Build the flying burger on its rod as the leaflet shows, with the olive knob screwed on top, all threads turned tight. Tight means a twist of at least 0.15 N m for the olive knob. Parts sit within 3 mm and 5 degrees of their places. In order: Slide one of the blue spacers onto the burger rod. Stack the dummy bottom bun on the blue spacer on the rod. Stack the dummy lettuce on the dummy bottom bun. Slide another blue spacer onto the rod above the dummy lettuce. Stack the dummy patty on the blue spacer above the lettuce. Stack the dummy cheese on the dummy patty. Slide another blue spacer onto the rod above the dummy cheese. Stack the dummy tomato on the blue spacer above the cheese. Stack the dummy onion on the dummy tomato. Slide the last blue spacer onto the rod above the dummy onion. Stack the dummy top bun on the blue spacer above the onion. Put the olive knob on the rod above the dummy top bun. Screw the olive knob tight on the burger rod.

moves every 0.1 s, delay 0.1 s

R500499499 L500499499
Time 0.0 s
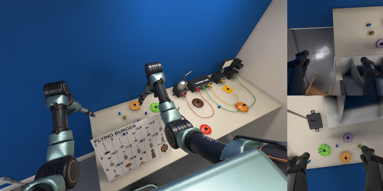C548 R509645371500600500405500469126t500425646i512574647m488574647e534611299 L407645336500600500595500531126t500575645i512426647m488426647e430612264 E482549

E492500
E470498
E438497
E404495
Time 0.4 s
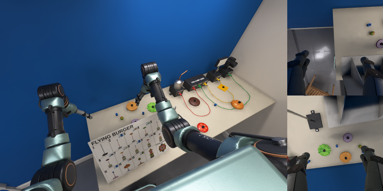C548 R500645371500600500407500463126t500425646i512574647m488574647e529611301 L400645330500600500593500537126t500575645i512426647m488426647e427612259 E478548

E377494
E359493
E352492
E357492
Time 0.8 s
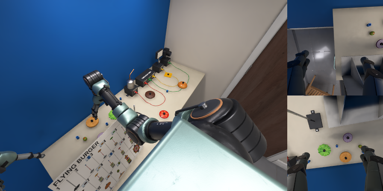C547 R428645353500600500438500421126t500425646i512574647m488574647e489612307 L363646267500600500562500579126t500575645i512426647m488426647e422613219 E448547

E375493
E402495
E436497
R502499500 L502499500
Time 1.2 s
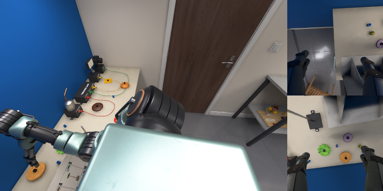C545 R376646301500600500486500401126t500425646i512574647m488574647e451612292 L363646194500600500514500599126t500575645i512426647m488426647e437613182 E418545

hold
hold
hold
hold
hold
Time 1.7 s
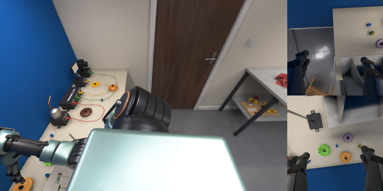C545 R371646292500600500494500400126t500425646i512574647m488574647e447612288 L366646184500600500507500600126t500575645i512426647m488426647e441614178 E414545

hold
E511501
E536504
E569509
E602513
E626516
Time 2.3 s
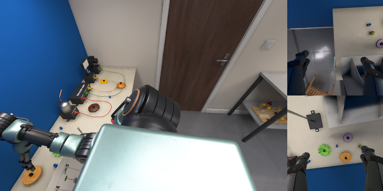C546 R380646307500600500481500402126t500425646i512574647m488574647e454612294 L361646201500600500519500598126t500575645i512426647m488426647e435613186 E421546

E637517
E634517
E617515
E585511
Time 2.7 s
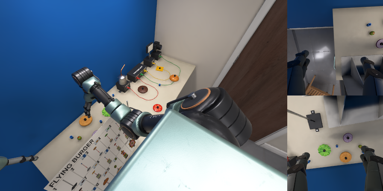C550 R447644363500600500428500431126t500425646i512574647m488574647e500610308 L370644287500600500572500569126t500575645i512426647m488426647e422612231 E457550

E550506
hold
hold
hold
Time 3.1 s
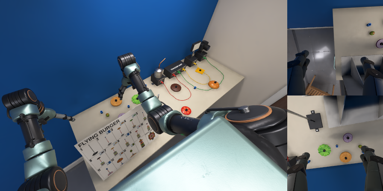C552 R478643371500600500414500449126t500425646i512574647m488574647e518610306 L386644315500600500586500551126t500575645i512426647m488426647e424611249 E470552

hold
hold
hold
R507494500507501498500t500506500i500494500m500494500 L502503489504502502500t500494500i500506500m500506500
R516488502514501496500t500512500i500488500m500488500 L504507477508504505500t500488500i500512500m500512500
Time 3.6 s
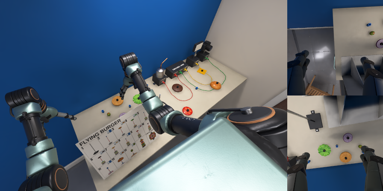C552 R479643371500600501414501450126t500425646i512573647m488573647e518610306 L387644315500600501587500550126t500575645i512426647m488426647e424611249 E470552

R528482501520502495500t500511500i500489500m500489500 L506512463511505507500t500488500i500512500m500512500
R539478500523502494500t500509499i500490499m500490499 L507514454513506508500t500491500i500511500m500511500
R548479499523502494500t500507500i500489500m500489500 L509516447515508510500t500493500i500511500m500511500
R549483499520502495500t500506500i500489500m500489500 L510515447516509511500t500495500i500511500m500511500
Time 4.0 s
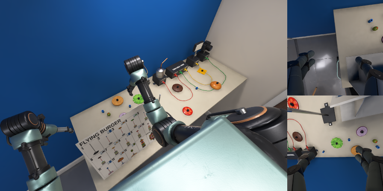C552 R493635373508595531413522455102t500439646i512558647m488558647e522617296 L389650299490598519590502543102t500561646i512441647m488441647e431623229 E470552

R546487499516502496500t500506500i500488500m500488500 L513512452516510512500t500495500i500511500m500511500
R544489499513502497500t500507500i500489500m500489500 L516508457515511513500t500493500i500511500m500511500
R543490498511502498500t500507500i500489500m500489500 L521507460515510513500t500492500i500511500m500511500
R545491496509503498500t500508500i500488500m500488500 L528507461514508513500t500491500i500511500m500511500
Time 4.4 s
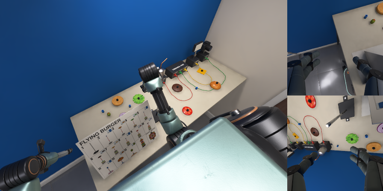C552 R513630374514585551413535465080t500447646i512545647m488545647e537624289 L395654280477587543595511529081t500553646i512455647m488455647e439627191 E470552

R546490495508503499500t500509500i500488500m500488500 L532507463513506512500t500491500i500512500m500512500
R546490495508502499500t500509500i500488500m500488500 L533509464511504511500t500491500i500512500m500512500
R542491496507502499500t500509500i500488500m500488500 L530509467508503510500t500492500i500512500m500512500
R532493497506502499500t500510500i500494500m500494500 L522508474506502508500t500490500i500506500m500506500
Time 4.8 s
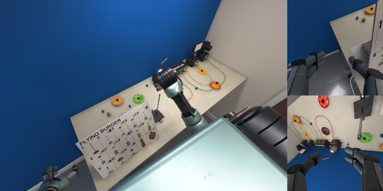C552 R532626373517577561413541473056t500458646i512531647m488531647e565623289 L407658265467573559594522524056t500542646i512469647m488469647e459614162 E470552

R519495498504501499500t500512500i500495500m500495500 L511506483504501505500t500489500i500505500m500505500
R507497499t500512500 L503504491t500488500
R499498500t500503499i500496499m500496499 Lt500497499i500504499m500504499
Rt500501500i500499500m500499500 Lt500498500i500501500m500501500
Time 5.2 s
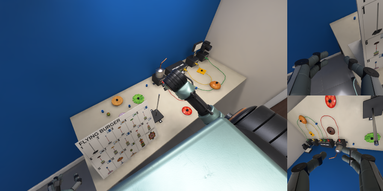C552 R539624372519574565413543476036t500471646i512524647m488524647e584614290 L412660259463568563593527524038t500530646i512475647m488475647e470604154 E470552

Rt500505499i500497499m500497499 Lt500496499i500503499m500503499
Rt500512497i500493498m500493498 Lt500488497i500507498m500507498
Rt500501500i500501500m500501500 Lt500496500i500499500m500499500
R501499498t500499501 L501499499i500497501m500497501
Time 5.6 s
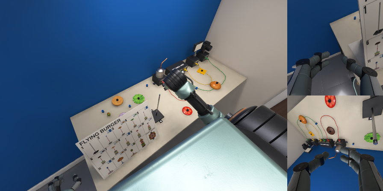C552 R539624372519574565413543476025t500478644i512520645m488520645e584614290 L412660259464569563593527524026t500523644i512480645m488480645e471604154 E470552

Li500496501m500496501
R500498499
hold
R500499499
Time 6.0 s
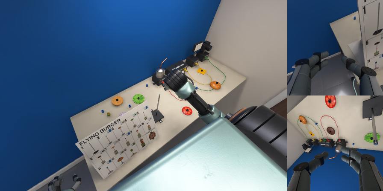C552 R539624372519574565413543476032t500475646i512524646m488524646e585614290 L412660259464569563593527524032t500525646i512476647m488476647e471604154 E470552

hold
B500499503
B501497511
B502495521
B503492531
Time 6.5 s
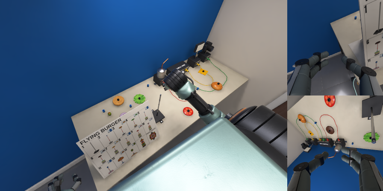C552 R539624372519574565413543476032t500475646i512524646m488524646e586614290 L412660259464568563593527524032t500525646i512476647m488476647e470604155 E470552

B504490540
B506487550
B507485557
B507484563
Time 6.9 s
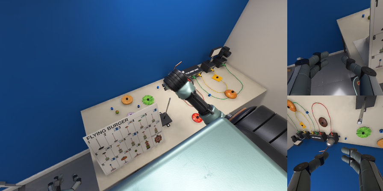C552 R539624372519574565413543476032t500475646i512524646m488524646e586614288 L412660259464568563593527524032t500525646i512476647m488476647e469604154 E470552

B507483570
B508481576
B509480577
B509480579
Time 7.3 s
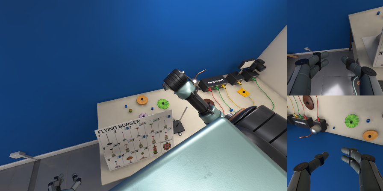C552 R539624372519574565413543476032t500475646i512524646m488524646e586614287 L412660259464568563593527524032t500525646i512476647m488476647e468604154 E470552

B509480582
B509480580
B509480578
B509481575
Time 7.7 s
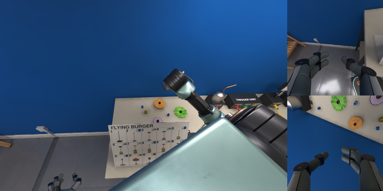C552 R539624372519574564413543476032t500475646i512524646m488524646e586614287 L412660259464568563593527524032t500525646i512476647m488476647e468604154 E470552

B508483570
B507484566
B506485561
B506486553
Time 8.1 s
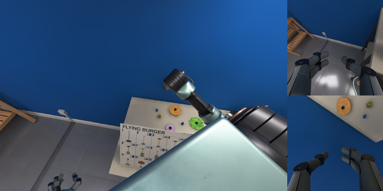C552 R539624372519574564413543476032t500475646i512524646m488524646e586614287 L412660259464569563593527524032t500525646i512476647m488476647e469604154 E470552

B505488545
B504491536
B502494525
B501496515
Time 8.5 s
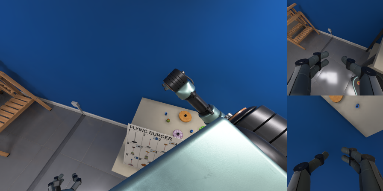C552 R539624372519574564413543476032t500475646i512524646m488524646e585614289 L412660259464569563593527524032t500525646i512476647m488476647e470604154 E470552

hold
hold
hold
hold
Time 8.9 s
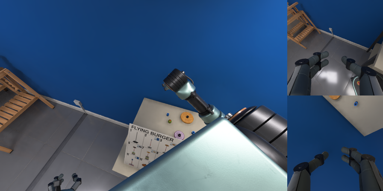C552 R539624372519574564413543476032t500475646i512524646m488524646e585614290 L412660259464569563593527524032t500525646i512476647m488476647e471604154 E470552

hold
hold
R500502499501502503500
R500506498501505507500
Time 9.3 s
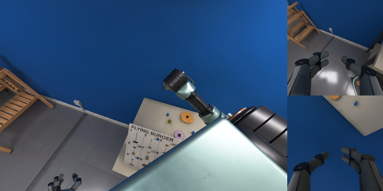C552 R539624372519574565413543476032t500475646i512524646m488524646e585614290 L412660259464569563593527524032t500525646i512476647m488476647e471604154 E470552

R501510497501507510500
R502514496501509512500
R502516496500510514500
R501517497500511515500
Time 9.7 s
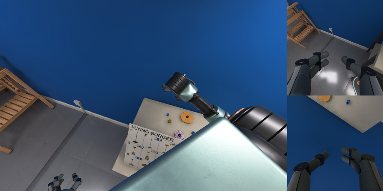C552 R540629371514576564405529487032t500475646i512524646m488524646e590611289 L412660259464569563593527524032t500525646i512476647m488476647e471604154 E470552

R501518497499512515500
R501518496499512515500
R501517496499511514500
R502518496498511514500
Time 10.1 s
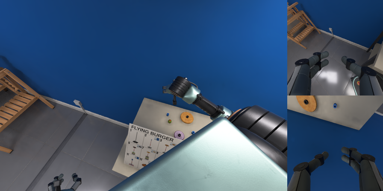C552 R540637370508579561400507504032t500475646i512524646m488524646e597606288 L412660259464569563593527524032t500525646i512476647m488476647e471604154 E470552

R502518497497512514500
R502517497497512515500
R501517497497512514500
R501517497497512514500
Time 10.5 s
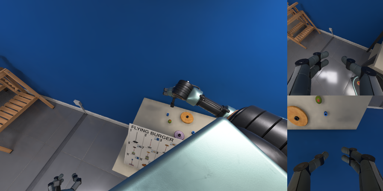C552 R541645369501582557403486522032t500475646i512524646m488524646e602601287 L412660259464569563593527524032t500525646i512476647m488476647e471604154 E470552

R501517496497512514500
R501516496497512513500
R502517497497512513500
R501517497497512513500
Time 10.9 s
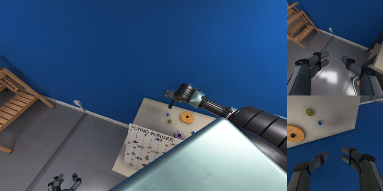C552 R541653368494584553414469540032t500475646i512524646m488524646e605599286 L412660259464569563593527524032t500525646i512476647m488476647e471604154 E470552

R502517498496512513500
R501517497496512513500
R502517497496513513500
R501517497496513514500
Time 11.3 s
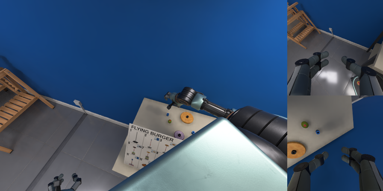C552 R542661367487586550430456557032t500475646i512524646m488524646e606598284 L412660259464569563593527524032t500525646i512476647m488476647e471604154 E470552

R501516498496512513500
R502516497495512513500
R502516497495512513500
R502516498495512512500
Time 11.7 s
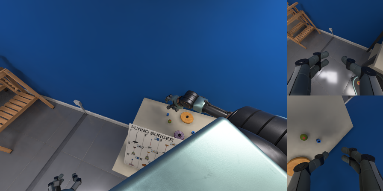C552 R543669366479586547452449572032t500475646i512524646m488524646e607598282 L412660259464569563593527524032t500525646i512476647m488476647e471604154 E470552

R501517498495513513500
R501516498495512513500
R501516497495512512500
R501515497495512512500
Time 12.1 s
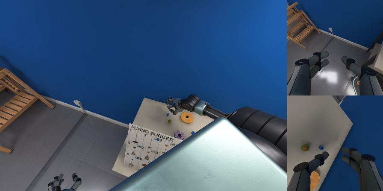C552 R544676365471585545477448582032t500475646i512524646m488524646e606600280 L412660259464569563593527524032t500525646i512476647m488476647e471604154 E470552

R501515498494512512500
R502515498493512512500
R501515498494512512500
R501515498493512513500
